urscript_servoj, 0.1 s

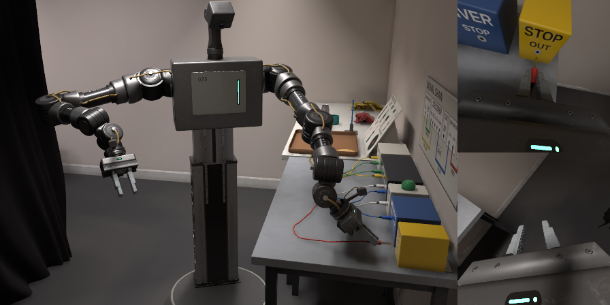R joints 51 76 -61 129 -41 -31 -78, 512 -355 1022, 69 25 -68, 34 -94 0, 34. L joints 71 10 -90 29 -64 -54 -11, 717 385 881, 30 69 -66, 91 -40 0, 12. Torso joints 806. Base. Camera 1841 -249 1551, -94 16 -30, 17 99 -2
servoj([0.8858, 1.3230, -1.0636, 2.2548, -0.7151, -0.5470, -1.3669]) # right
rq_move(175) # right
servoj([1.2405, 0.1797, -1.5645, 0.4990, -1.1104, -0.9474, -0.1955]) # left
rq_move(227) # left
set_torso([0.806])
set_base([0.000, 0.000, 0.0000])

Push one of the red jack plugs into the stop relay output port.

servoj([0.8863, 1.3224, -1.0636, 2.2548, -0.7163, -0.5473, -1.3663]) # right
servoj([1.2368, 0.1727, -1.5725, 0.4565, -1.0641, -0.9253, -0.2440]) # left
rq_move(255) # left
set_base([0.000, 0.000, -0.0004])
